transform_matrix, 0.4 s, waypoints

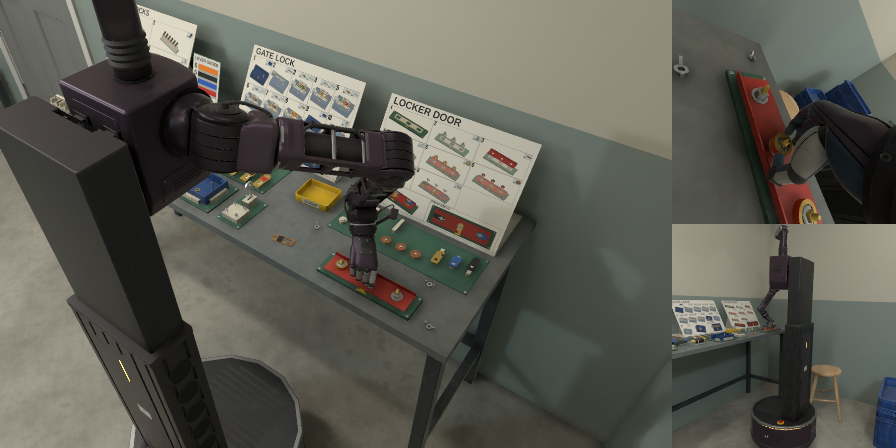R 329 -303 824, 0 0 -100, -78 -62 0, 18, tips 14 18 90, 14 61 92, 5 36 62, -8 34 55, -18 33 50. Base. Camera -409 -734 1803, 59 42 -68, 58 -81 0
matrix: 0.624 -0.782 -0.003 0.329 -0.782 -0.624 0.005 -0.303 -0.005 -0.001 -1.000 0.824; gripper: 0.018; thumb: 0.014 0.018 0.090; index: 0.014 0.061 0.092; middle: 0.005 0.036 0.062; ring: -0.008 0.034 0.055; little: -0.018 0.033 0.050
base: 0.000 0.000 0.000

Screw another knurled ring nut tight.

matrix: 0.760 -0.650 0.001 0.330 -0.650 -0.760 -0.003 -0.303 0.002 0.001 -1.000 0.823; thumb: 0.013 0.018 0.091; index: 0.014 0.060 0.092
